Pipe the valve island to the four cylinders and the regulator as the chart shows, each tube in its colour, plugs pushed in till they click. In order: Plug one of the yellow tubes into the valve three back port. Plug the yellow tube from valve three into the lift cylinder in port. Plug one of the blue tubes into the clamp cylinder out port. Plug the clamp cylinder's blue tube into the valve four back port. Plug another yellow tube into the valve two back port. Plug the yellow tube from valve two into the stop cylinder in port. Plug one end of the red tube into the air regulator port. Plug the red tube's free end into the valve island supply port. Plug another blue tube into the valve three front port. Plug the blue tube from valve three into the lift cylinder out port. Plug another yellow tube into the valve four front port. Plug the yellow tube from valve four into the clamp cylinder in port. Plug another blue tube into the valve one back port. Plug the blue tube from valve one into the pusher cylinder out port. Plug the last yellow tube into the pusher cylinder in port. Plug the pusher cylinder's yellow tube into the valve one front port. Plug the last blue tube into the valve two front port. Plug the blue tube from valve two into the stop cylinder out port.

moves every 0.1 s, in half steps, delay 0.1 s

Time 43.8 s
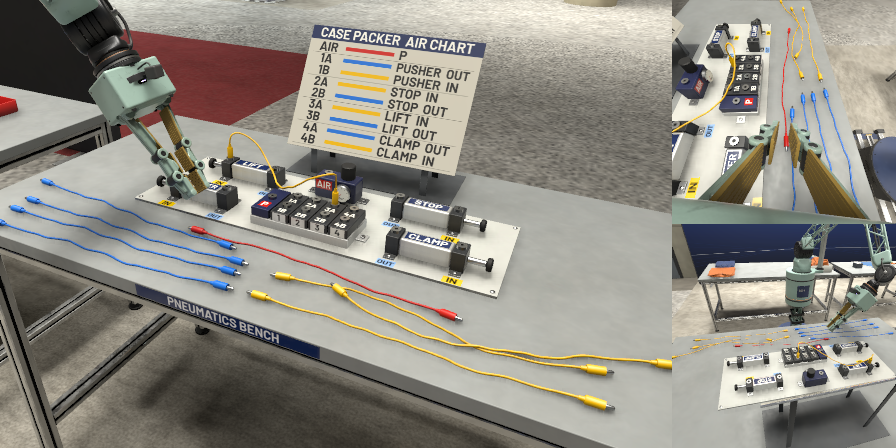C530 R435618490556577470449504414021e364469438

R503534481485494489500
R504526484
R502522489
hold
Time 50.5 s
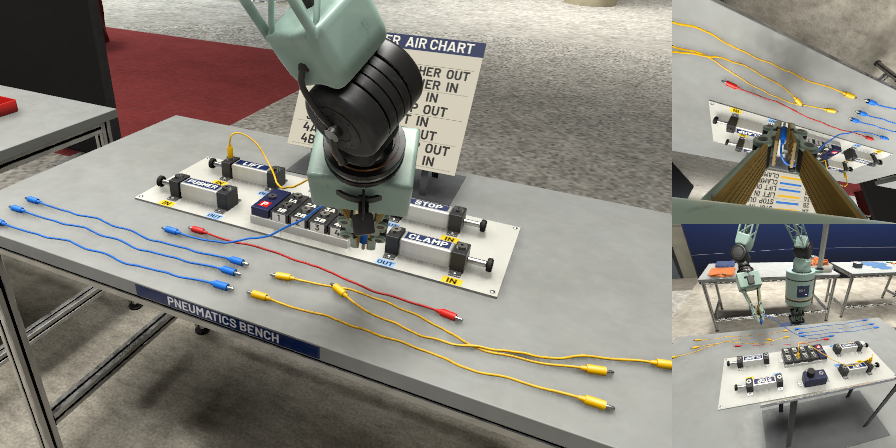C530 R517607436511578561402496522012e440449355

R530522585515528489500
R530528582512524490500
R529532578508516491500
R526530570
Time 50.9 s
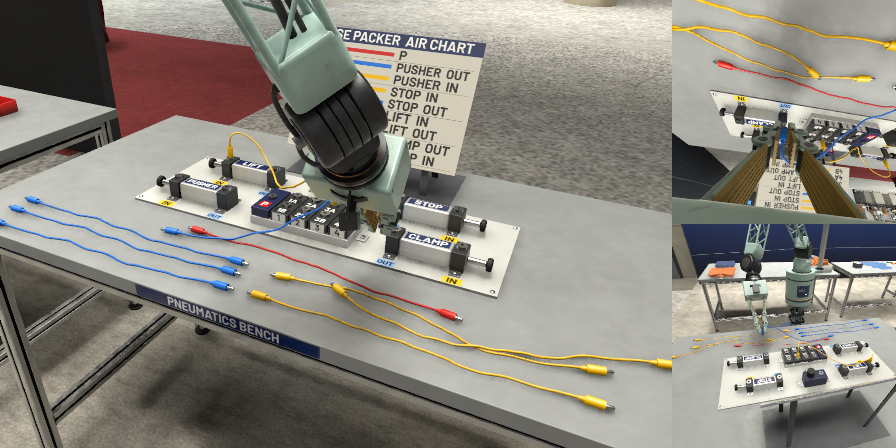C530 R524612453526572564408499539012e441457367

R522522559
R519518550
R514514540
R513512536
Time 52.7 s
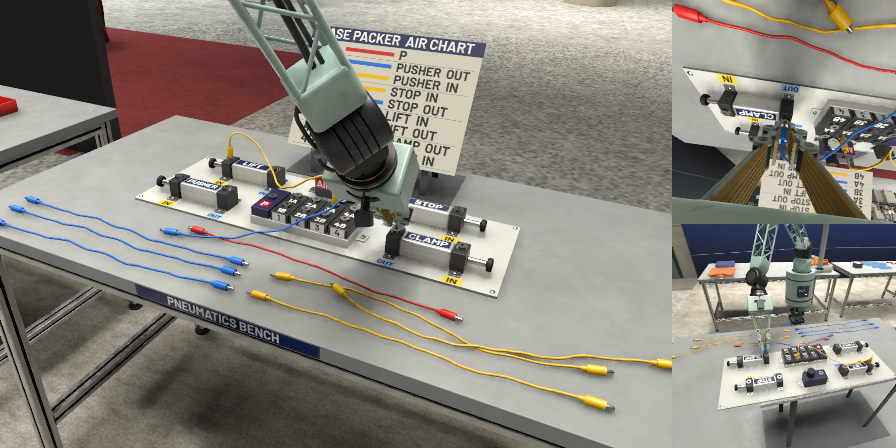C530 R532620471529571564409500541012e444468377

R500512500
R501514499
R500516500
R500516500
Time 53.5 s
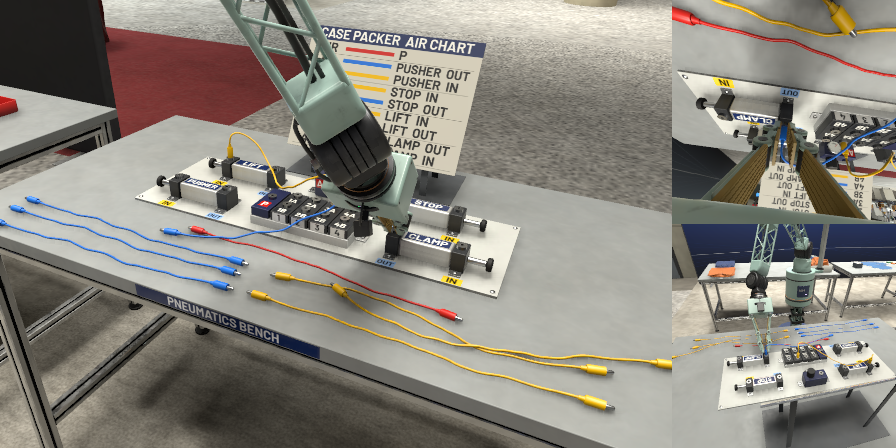C530 R532623471529570566408500540012e446471378

hold
hold
R500508500
R500498500
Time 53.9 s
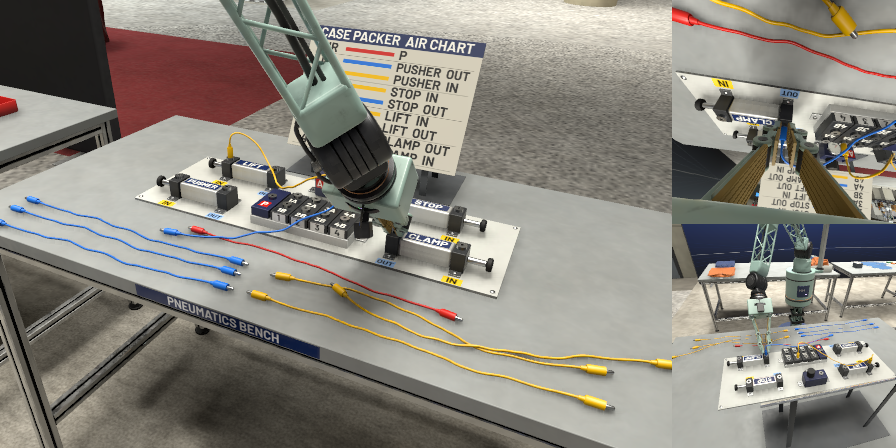C530 R532624471529570565408500540012e446471378

R501496501
hold
hold
R501498499503502500510
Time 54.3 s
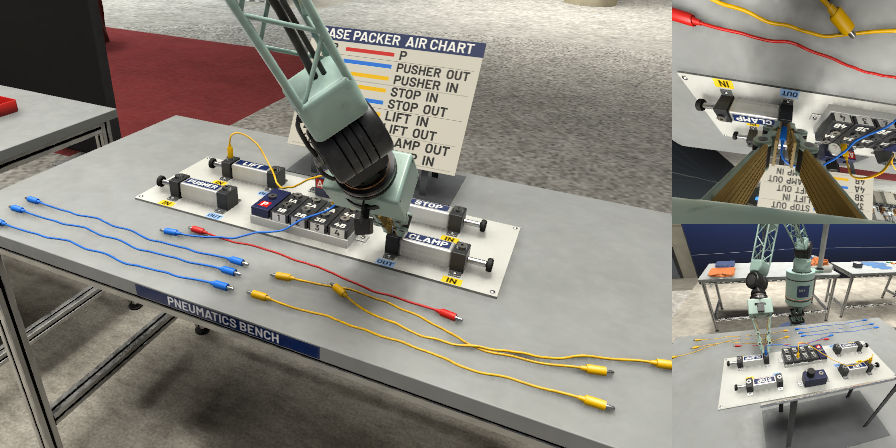C530 R532623471529570565409500541012e445470378

R501500499499500501509
hold
hold
hold
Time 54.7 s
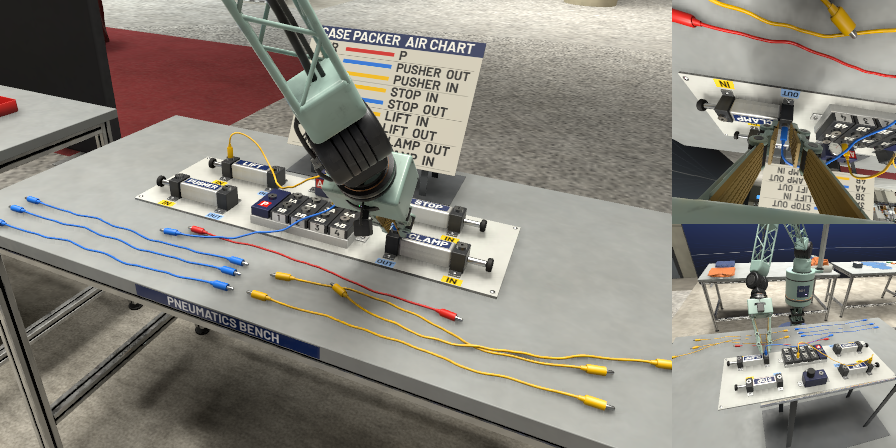C530 R532623471529571564409500541021e445470378

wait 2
R495488487
R488472475
R481454461
R475448453500502503500
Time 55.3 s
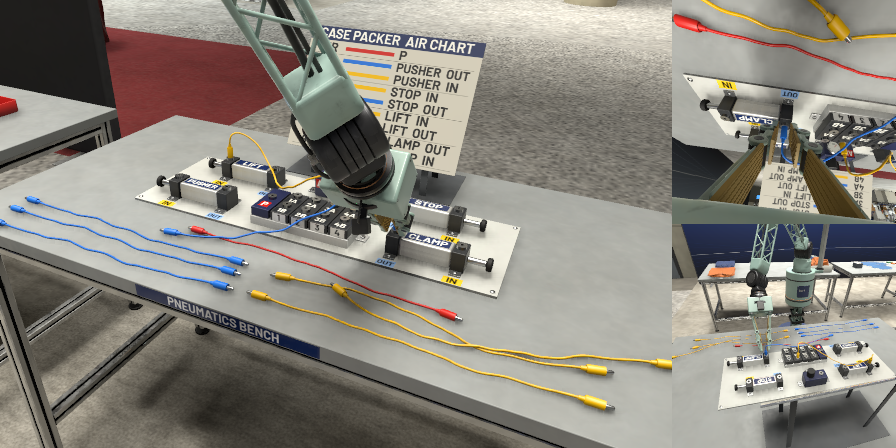C530 R530619467529571564409500541021e443464374

R461440448502510510500
R443438450502518518500
R421454468502524524500
R406474490501526528500
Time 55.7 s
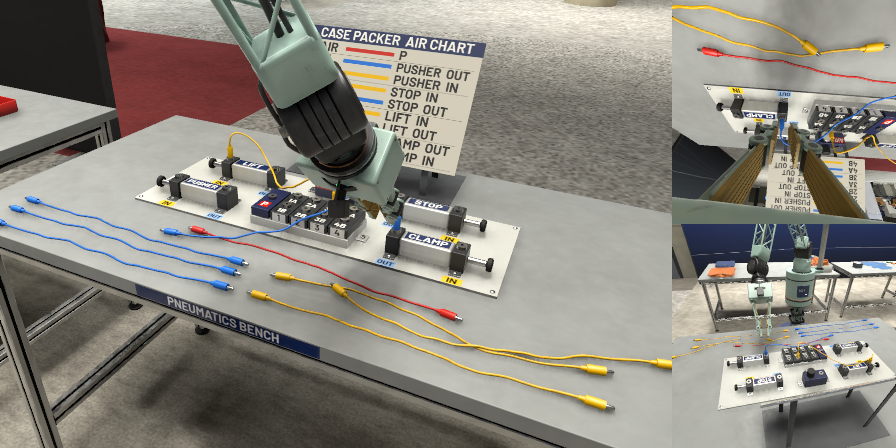C530 R520607456530572563414492550021e433449368

R404496510498524531500
R410506521500522533500
R422514523497520533500
R432510521496516531500
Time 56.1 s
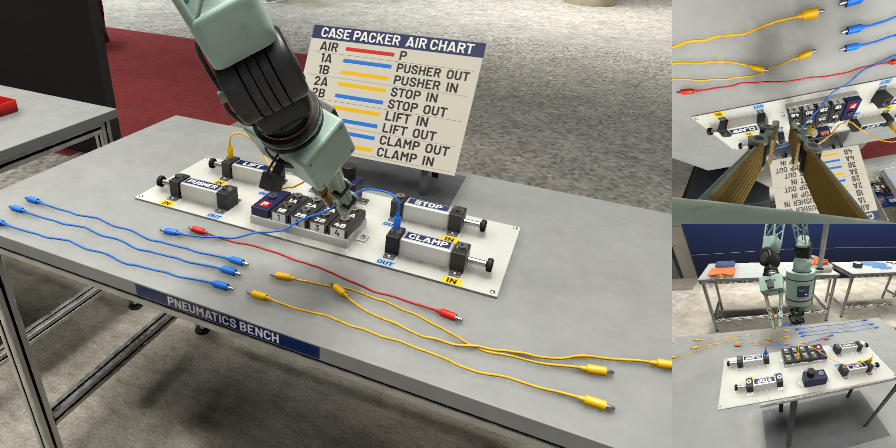C530 R501606458526577559428475565021e424442372

R444508519497514530500
R451508518496512528500
R455508516494510527500
R457506515494510527500
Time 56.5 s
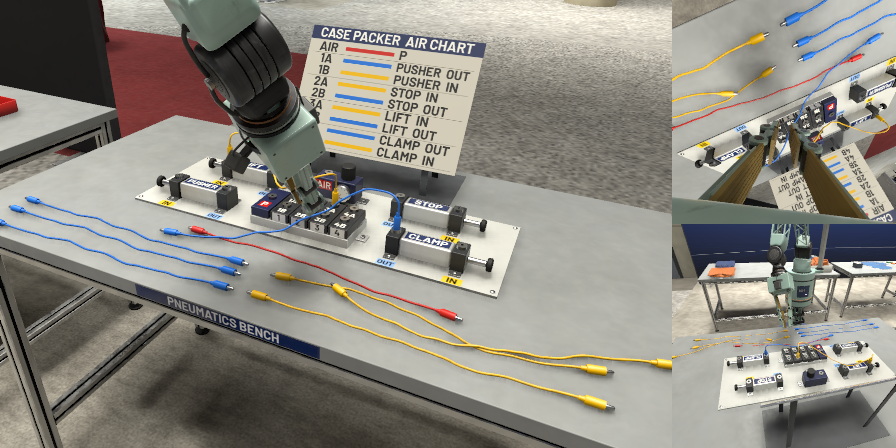C530 R489607462516583554443464573021e420441375

R460506514494510527500
R461506513493510529500
R460504514491512530500
R458506516489512533500
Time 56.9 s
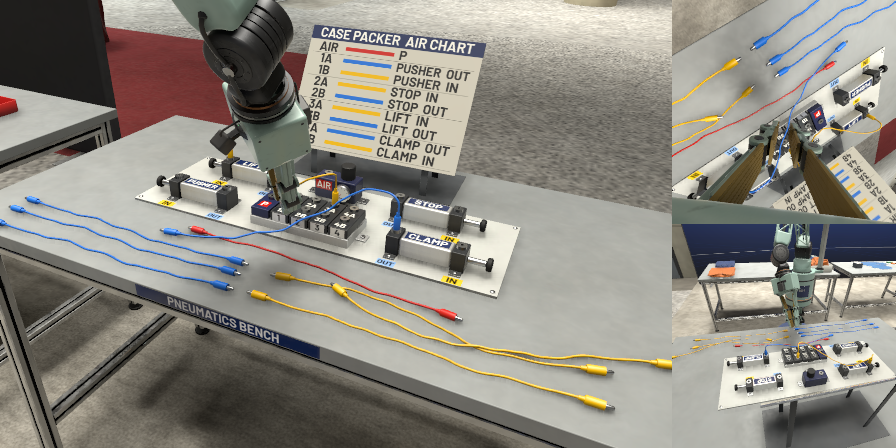C530 R481608465504587549457457580021e419442378

R457506520487512535500
R458504519487512535500
R458504516487512535500
R460506517486514536500
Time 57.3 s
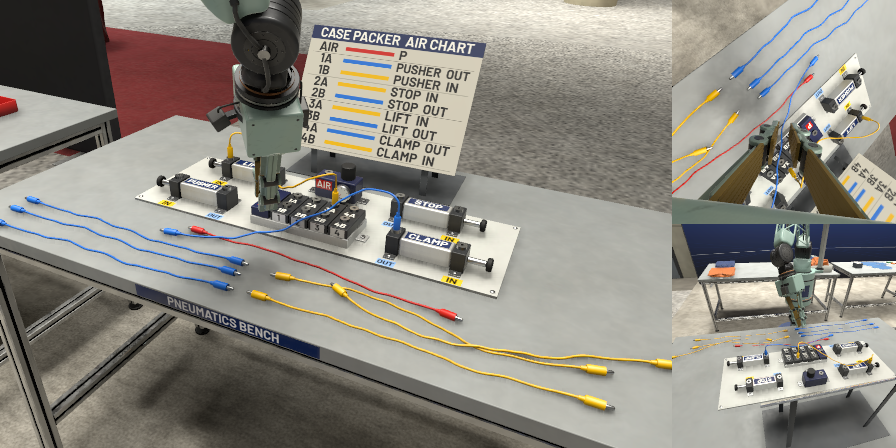C530 R471609469487590541476457587021e421447383

R461506519484514535500
R460506520484512535500
R460508520484512535500
R461512519484512535500
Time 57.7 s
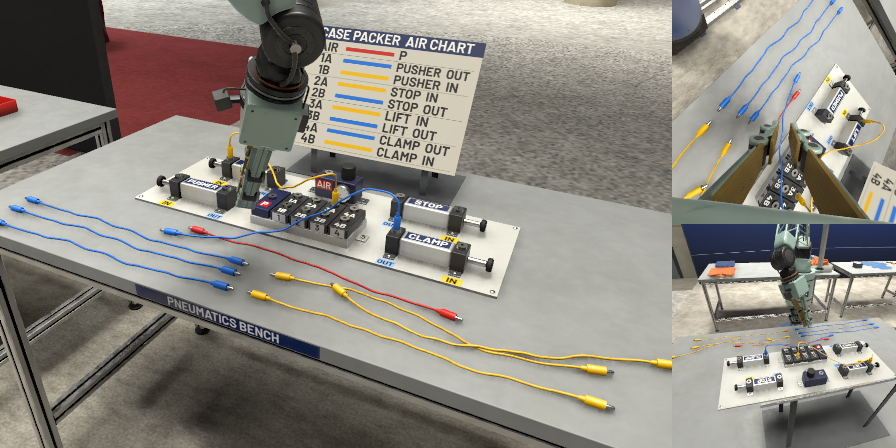C530 R463610473469590532496465594021e424455390

R461516519484512535500
R461518519484514535500
R461524521484514535500
R461526521484514535500
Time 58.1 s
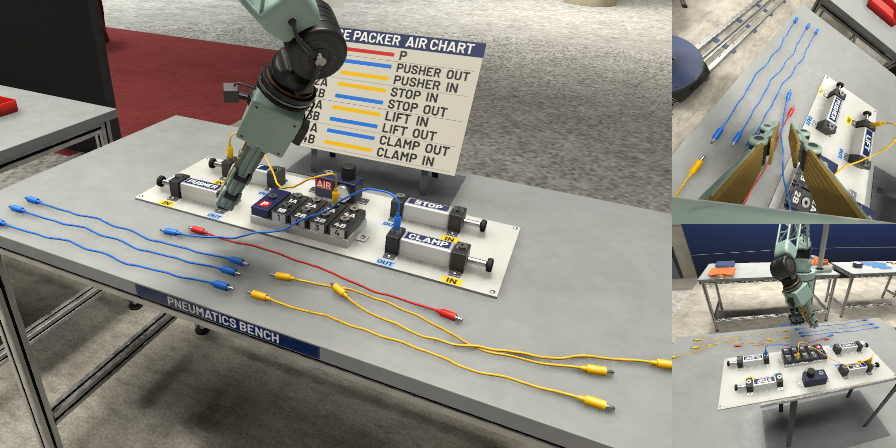C530 R454613476451584524512480597021e429468397

R463534520486514533500
R462536517486512530500
R467536516488510525500
R474534514494508519500
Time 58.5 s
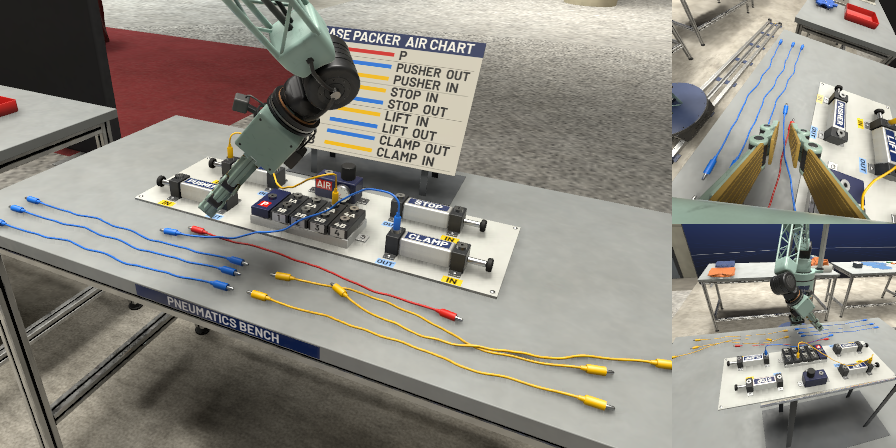C530 R447620480436575519524496597021e434483403

R479528508498504511500
R486520506
R490510505
hold
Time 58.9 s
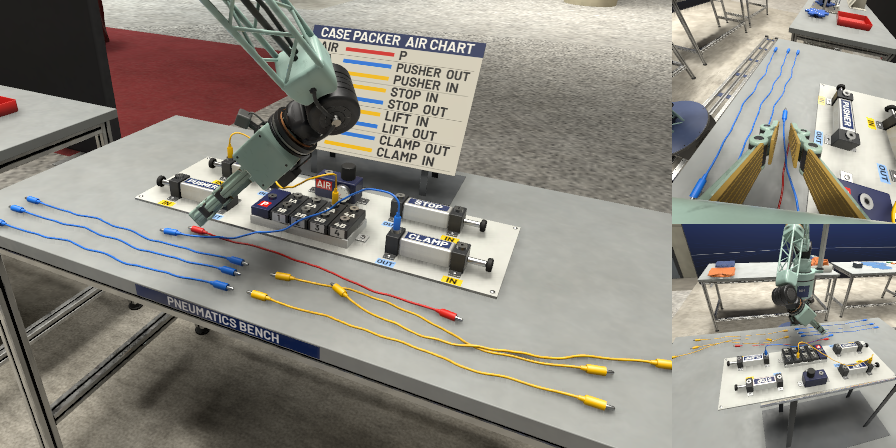C530 R443625482432571518527501596021e435488406

hold
R487506502
R475512507
R461516513
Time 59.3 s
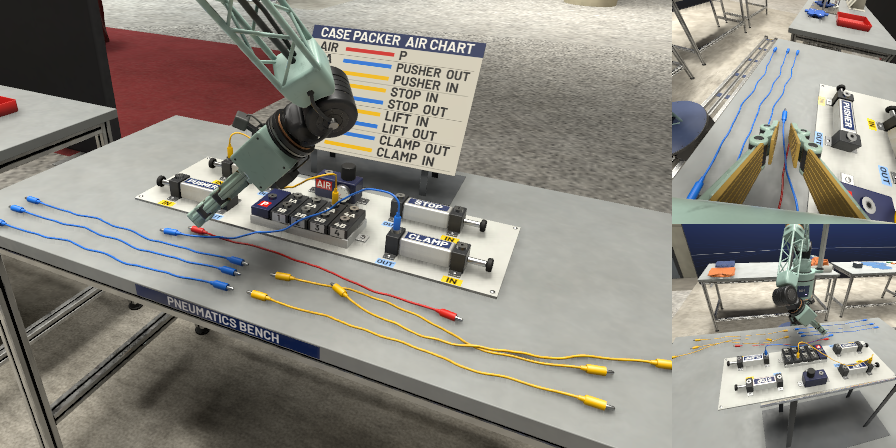C530 R441626482432570519527500596021e434487406

R455518513
R452520513
R455520513
R464520510
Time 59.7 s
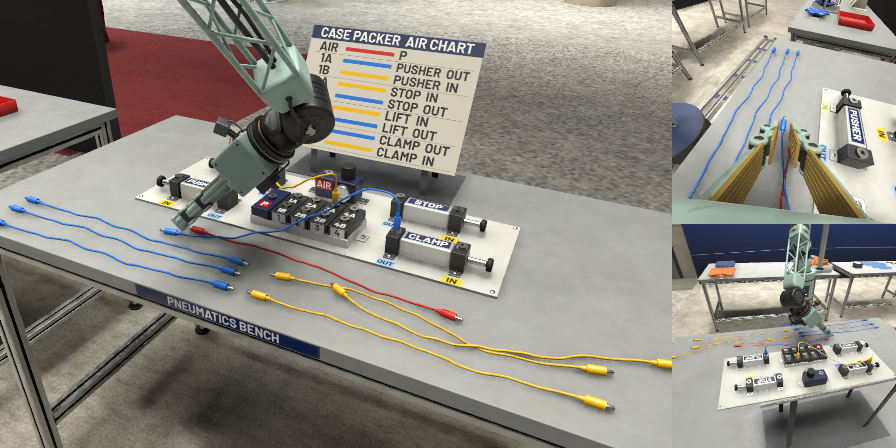C530 R431631485432571519527500596021e430487410

R472520507
R482520505
R492516503
R497510500
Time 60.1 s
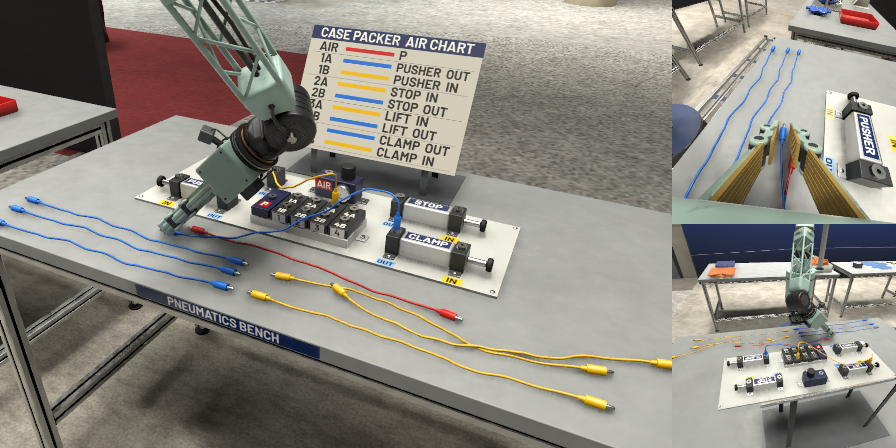C530 R426635486432571519527500596021e429488413

hold
hold
R500500500500500500479
hold
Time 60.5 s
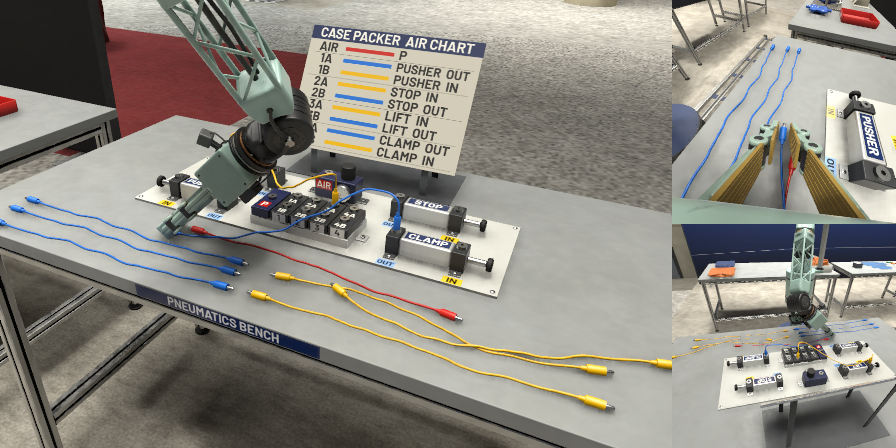C530 R425636486432571519527500596021e429488413

hold
hold
hold
hold
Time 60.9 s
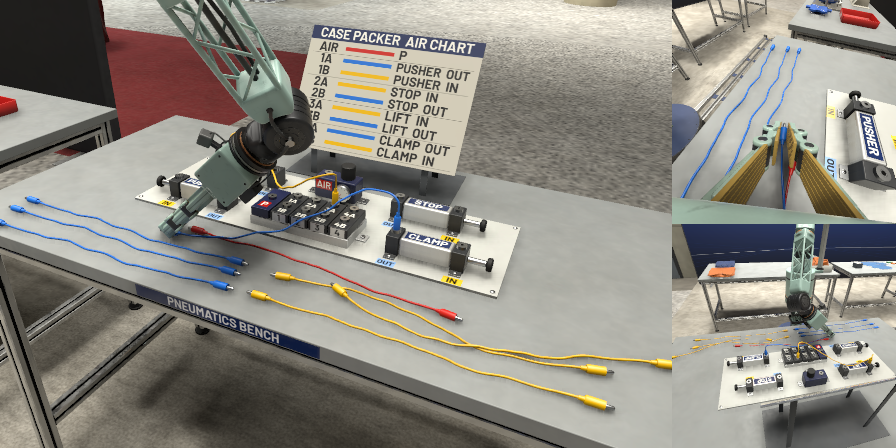C530 R425636486432571519527500596012e429488413

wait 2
R506482500
R511462497501500499500
R521442495507496498500
R527432495514490497500
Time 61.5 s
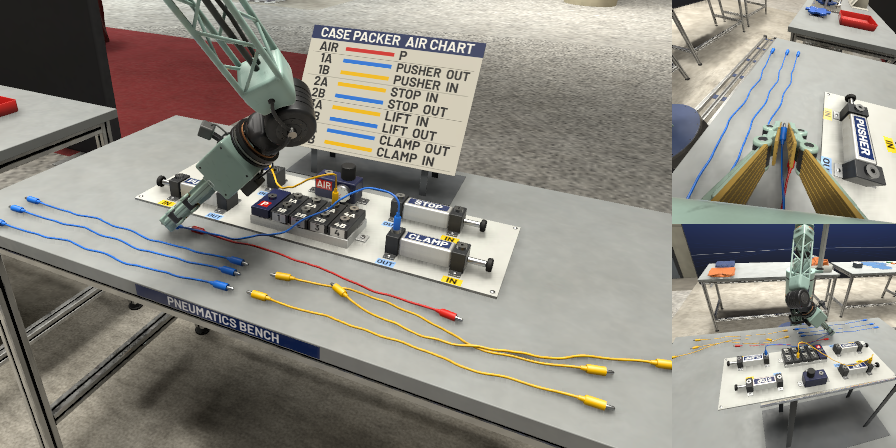C530 R428628486432571520526497596012e428483410

R539432493522484493500
R551436489528482490500
R559450486531482490500
R562462486532484489500
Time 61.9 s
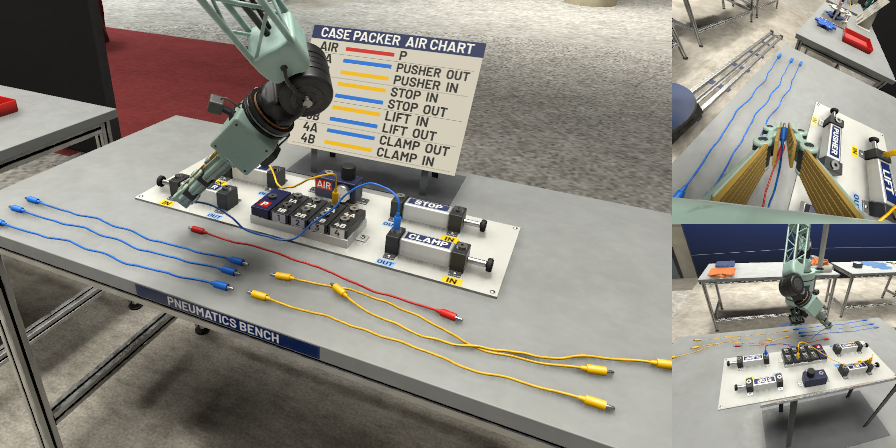C530 R438615484435571526513477596012e430475402

R562474486532486486500
R563478485532486483500
R560484485530488482500
R557488485529490478500
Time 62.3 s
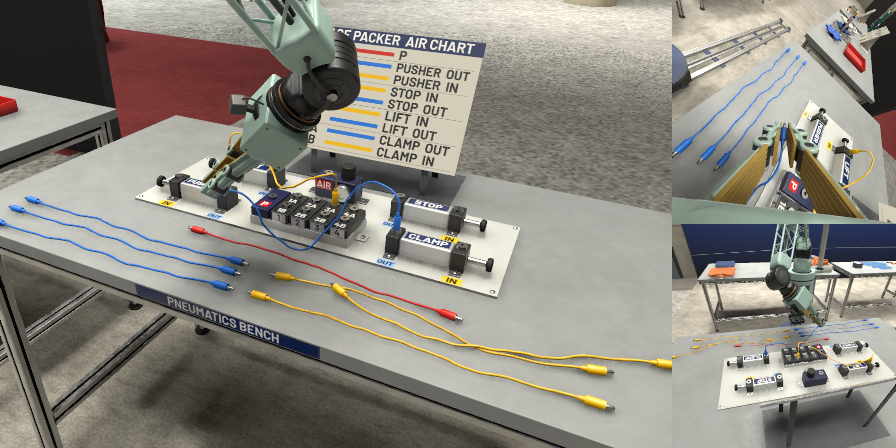C530 R452610480439571536498454589012e435471394

R557490485527492473500
R556492484524492471500
R552496485523492469500
R550496487521494468500
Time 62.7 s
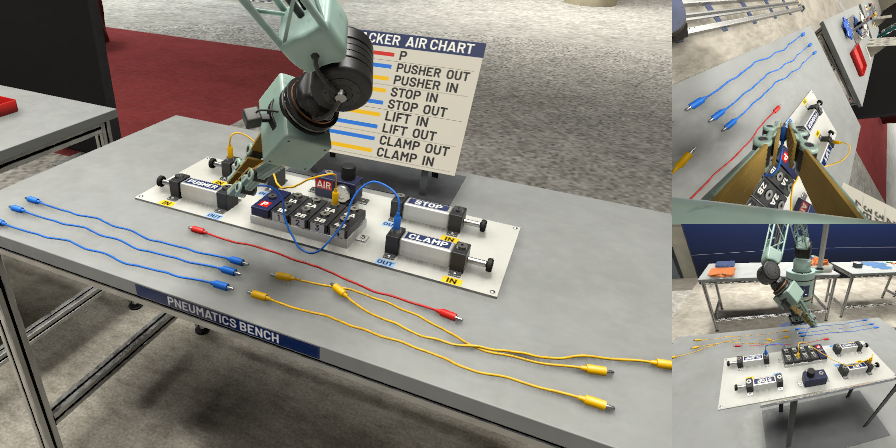C530 R464608477451574546481439577012e436465386

R546496485518494465500
R545496487515494463500
R545496487513494463500
R542498487510494463500
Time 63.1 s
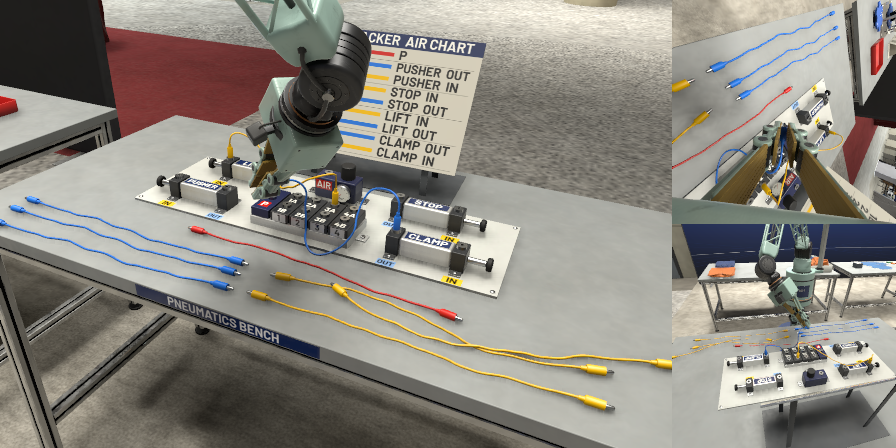C530 R474608474467577555461436567012e434458380

R541498488508494461500
R538498489507494460500
R536498490505494462500
R535500491505494462500
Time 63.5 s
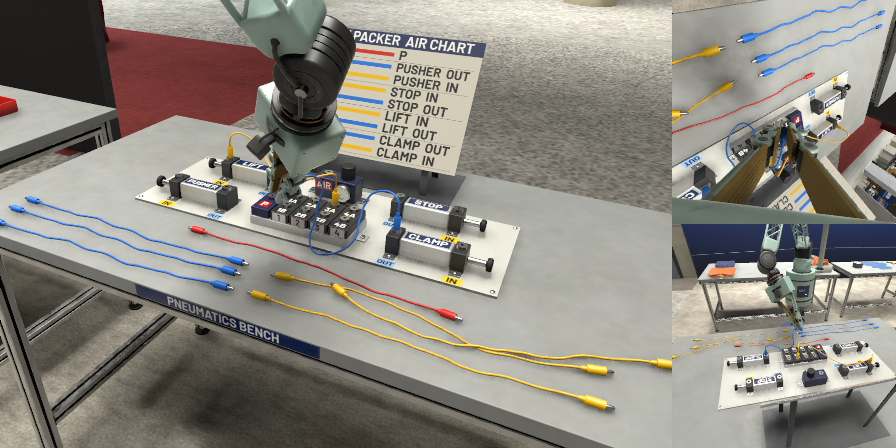C530 R482607472486580559441445560012e430451377

R536500490504492460500
R536500490503492462500
R537500493501492463500
R538504497501492463500
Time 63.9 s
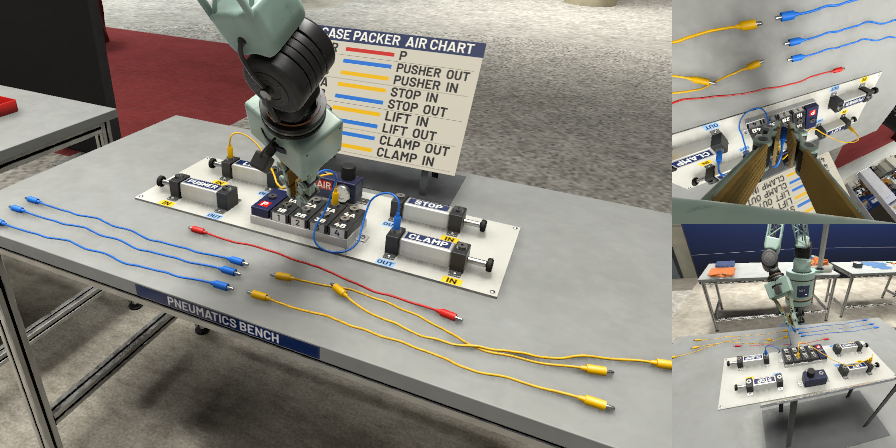C530 R491607470504579561424462553012e428448376

R537506498501492463500
R538506500501492466500
R538510505500490467500
R539514514500490467500
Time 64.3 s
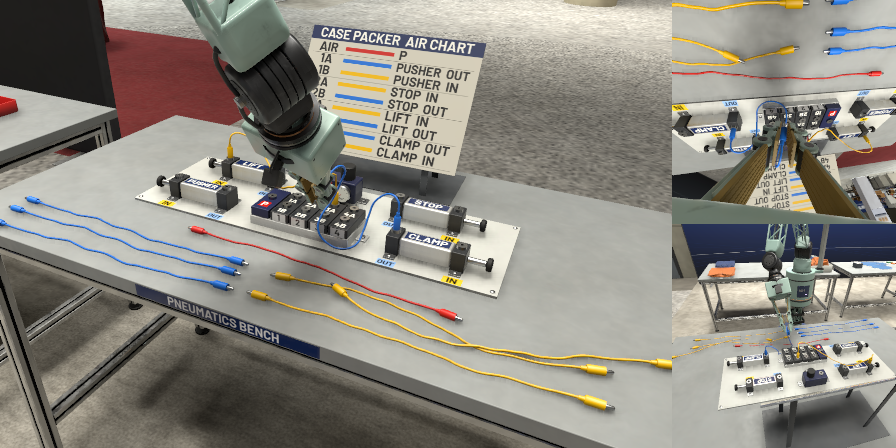C530 R499609469518576563413482546012e428449377

R535518527500490467500
R531522537502492472500
R530524550501496482500
R529526560
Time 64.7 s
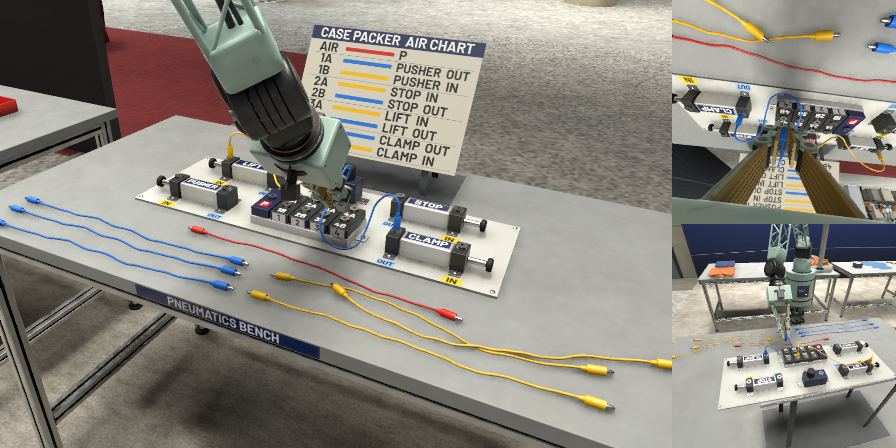C530 R506614476527572564408499540012e430455382

R524524560
R522518550
R519510542
R514508538
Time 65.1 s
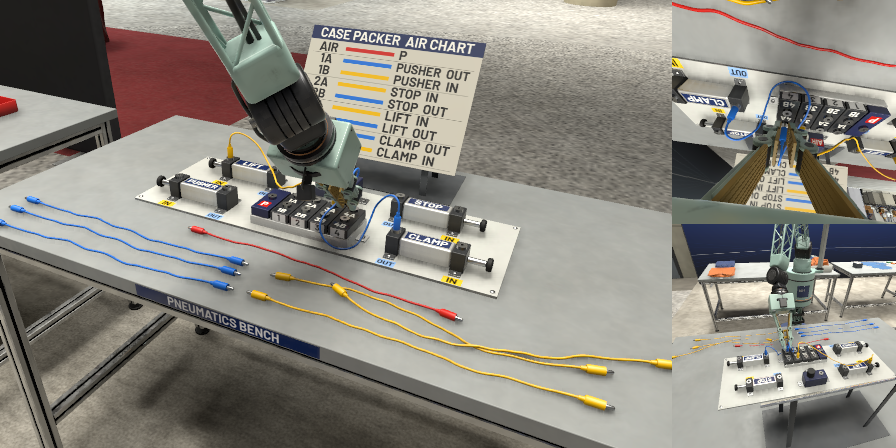C530 R511619487528572563408500540012e432463389

R510506531
R509506522
R506502511
hold
